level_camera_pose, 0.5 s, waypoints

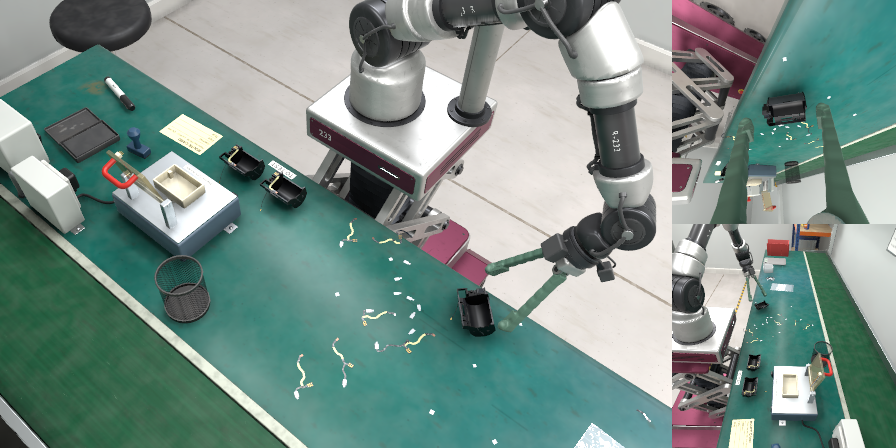R 306 910 573, -54 84 0, 5 3 -100, 96. Camera 982, 2 78 63, 100 -2 0
R576728393446584500505503400096

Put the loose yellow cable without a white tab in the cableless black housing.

R580719397441581497558540429020
